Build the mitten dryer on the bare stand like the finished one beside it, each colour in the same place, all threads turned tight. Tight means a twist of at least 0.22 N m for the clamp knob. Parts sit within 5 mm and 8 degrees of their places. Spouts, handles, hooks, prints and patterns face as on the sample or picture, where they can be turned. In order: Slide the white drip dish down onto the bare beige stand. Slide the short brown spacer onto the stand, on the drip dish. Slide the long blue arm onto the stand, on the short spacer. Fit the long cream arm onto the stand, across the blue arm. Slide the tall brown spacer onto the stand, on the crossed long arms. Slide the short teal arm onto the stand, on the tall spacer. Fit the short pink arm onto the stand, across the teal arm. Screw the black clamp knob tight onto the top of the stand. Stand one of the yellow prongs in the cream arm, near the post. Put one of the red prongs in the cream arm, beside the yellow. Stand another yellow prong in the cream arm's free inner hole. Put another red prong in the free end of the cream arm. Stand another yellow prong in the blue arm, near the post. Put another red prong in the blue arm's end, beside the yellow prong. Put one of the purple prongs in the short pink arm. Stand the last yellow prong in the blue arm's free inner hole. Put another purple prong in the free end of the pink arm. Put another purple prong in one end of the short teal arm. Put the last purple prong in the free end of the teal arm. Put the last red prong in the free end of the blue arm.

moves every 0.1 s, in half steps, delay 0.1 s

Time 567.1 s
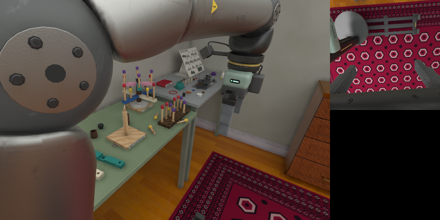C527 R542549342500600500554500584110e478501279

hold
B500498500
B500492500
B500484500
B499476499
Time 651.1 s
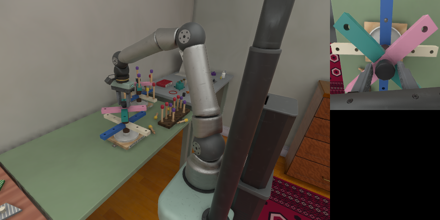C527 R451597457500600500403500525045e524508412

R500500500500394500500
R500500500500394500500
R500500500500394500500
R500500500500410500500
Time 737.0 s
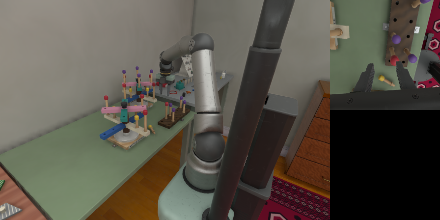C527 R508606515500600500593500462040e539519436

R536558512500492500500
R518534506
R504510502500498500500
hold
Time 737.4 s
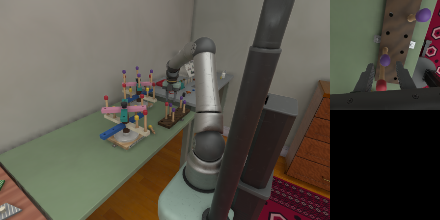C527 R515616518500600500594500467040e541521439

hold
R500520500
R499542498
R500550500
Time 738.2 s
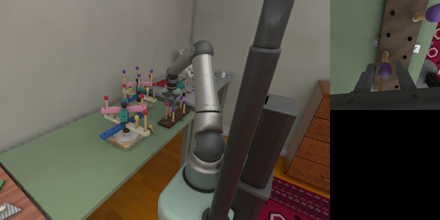C527 R515626517500600500595500467040e541525442

R500500500500500500460
hold
hold
hold
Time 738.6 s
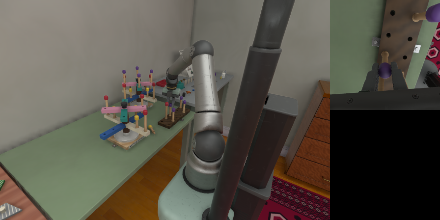C527 R515626517500600500595500467021e541525442

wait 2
R500480500
R500456500e507486484
R497438500e508482478
R492426499e501480476
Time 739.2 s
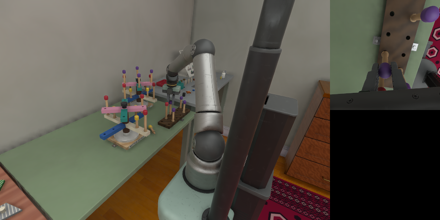C527 R515618517500600500595500467021e542522439

R482414499e494480474
R471406495e490482475
R457408491500500500500
R446414487
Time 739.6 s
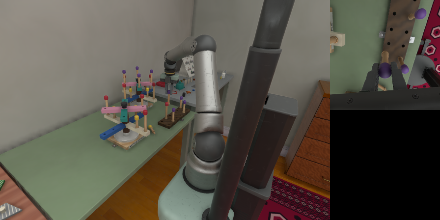C527 R508598516500600500595500467021e539518434

R438422481
R433428474
R428436465
R425442461
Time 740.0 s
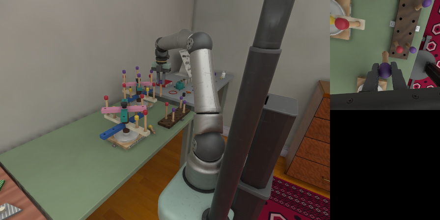C527 R494581511500600500595500467021e533515430

R422450455
R420458449
R422464442
R423470439
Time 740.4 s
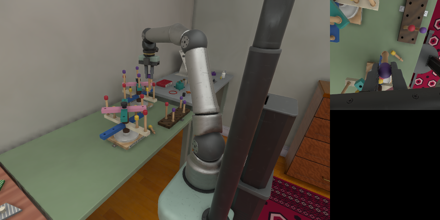C527 R476571499500600500594500467021e527513424

R423478436e481496482
R423484434e480496485
R425488432
R425494429
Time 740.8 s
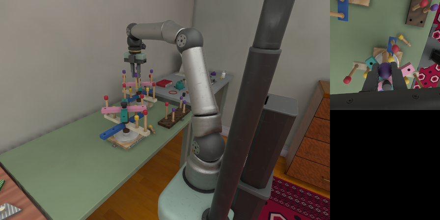C527 R459567484500600500595500467021e522512420

R427500428
R428506427
R428512427
R428516427497500500500
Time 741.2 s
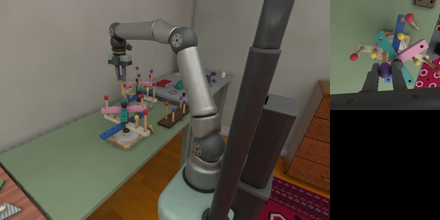C527 R443568468500600500594500467021e516512416

R429520428
R434526435
R453528451
R472528471
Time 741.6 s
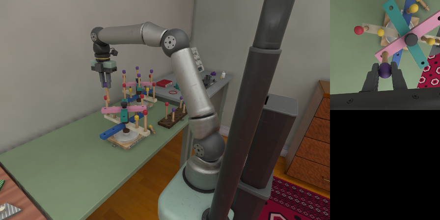C527 R429574454501600499594499467021e509514414

R488516489
hold
R500500500
hold
hold
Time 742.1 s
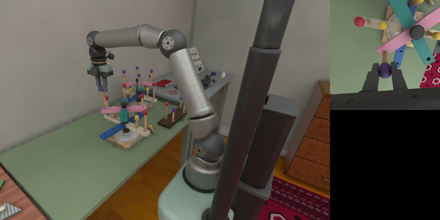C527 R427576452500600499594499467021e508514414

R500504500501500502500
R500510500
R500514500e505500506
R500516500
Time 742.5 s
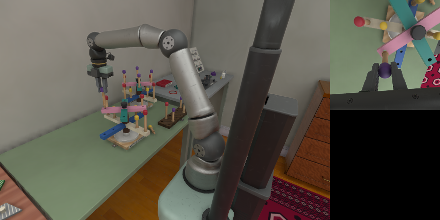C527 R427578452500600500594500467021e509514413

R500518500
R500520500
R500524500
R500526500
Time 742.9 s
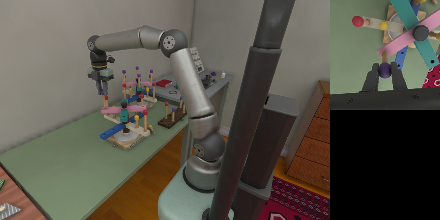C527 R427581452499600500594501467021e509514414

R500520500
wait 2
R500504500
R500500500
hold
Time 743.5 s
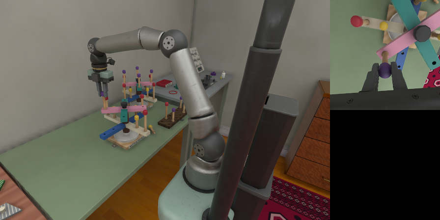C527 R427583452499600500594501467021e509514415

hold
R500500500500500500519
hold
hold
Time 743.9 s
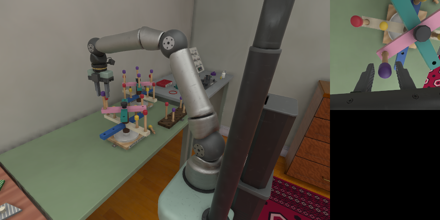C527 R427583452499600500594501467040e509514415

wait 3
R504470502500494500493
R511442504500488500500
R534444511498482501500
R558466520497476500500
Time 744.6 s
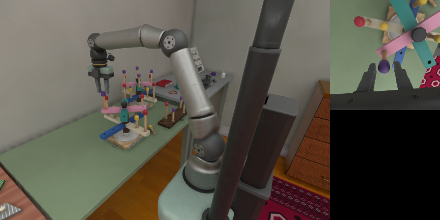C527 R429575453499600500596501473033e512512413

R579490531499472498500
R591514537499470498500
R594530540497468500500
R591540540497468500500
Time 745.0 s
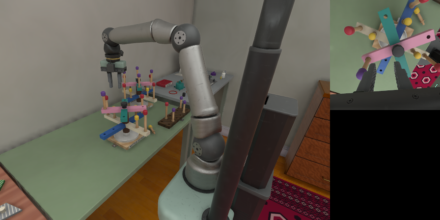C527 R447574460500600498600500495033e523508410

R585548539499468498500
R583554539499466498500
R581560537497466500500e530500512
R579562537497468500500e528502516
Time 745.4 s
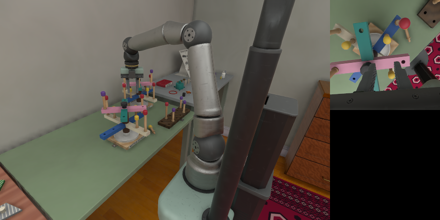C527 R466586469501600496598500521033e530506410

R574568535499470498500e521504519
R569574532499472498500
R567578528499484498500
R560582526
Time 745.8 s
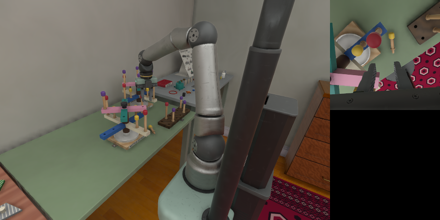C527 R481599476502600495591500540033e534507414

R549590522
R538596515
R514598499
R492596483
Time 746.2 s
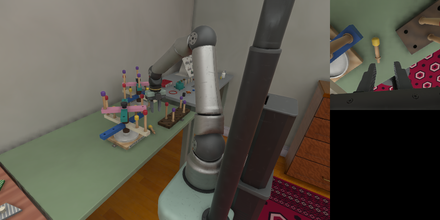C527 R493622480502600495591500542033e535512425

R473576476
R465552472e480518524
R475526482
hold
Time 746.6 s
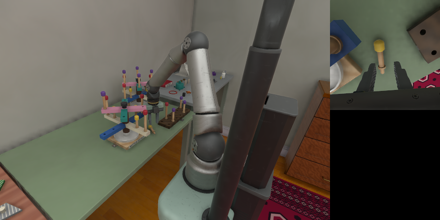C527 R487637475503600495591500542033e530517431

R499500498
hold
R503498503
R514490517
R528482534
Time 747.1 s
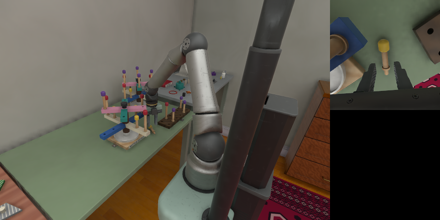C527 R487637476502600495591500542033e531517431

R537476542
R533474540
R515472519
R493476495
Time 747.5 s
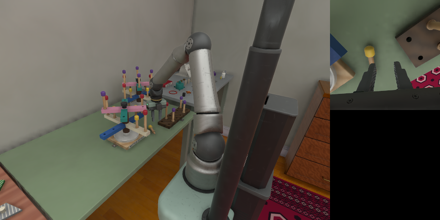C527 R494632484502600495591500542033e535516430

R476494473
R467518462
R471536464
R479544474
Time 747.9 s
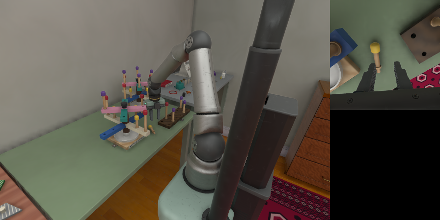C527 R488632478502600495591500542033e531515429

R487530484
R495508494501500502500
hold
R502500499500498500500
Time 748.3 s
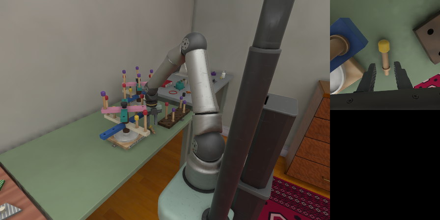C527 R486638475502600496591500542033e530516430

R504498502
R517494515
R529488530
R537484537
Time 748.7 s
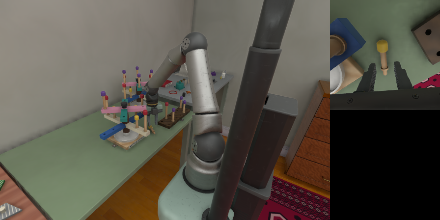C527 R489637477502600495591500542033e532516431

R536480535
R520474515
R498476494
R477492478
